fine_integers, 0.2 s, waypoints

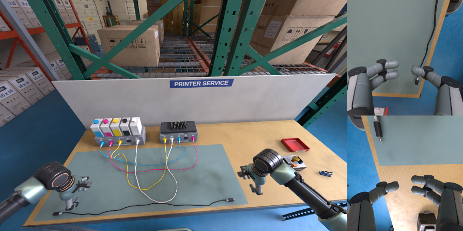R 330 -406 931, 0 -12 -99, 100 3 -1, 23, tips 0 -21 130, 12 20 130, -12 20 130. L 326 429 932, 0 12 -99, -100 -1 0, 23, tips 0 20 130, 12 -19 131, -12 -20 131. Base. Camera 136 -5 1588, 75 -5 -66, -6 -100 0
33012,-40649,93077,21323,21877,-1375,2312,0,-2062,12952,1152,1963,13038,-1152,1957,13029,32595,42944,93160,-21692,21493,1245,2269,0,2044,12987,1151,-1910,13055,-1151,-1961,13058,0,0,0

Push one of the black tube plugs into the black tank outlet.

33039,-40836,92981,21313,21882,-1370,2315,0,-2113,12933,1151,1980,13044,-1151,1941,13030,32636,42748,93236,-21669,21493,1268,2306,0,2036,12989,1152,-1942,13067,-1151,-1950,13066,-393,770,1
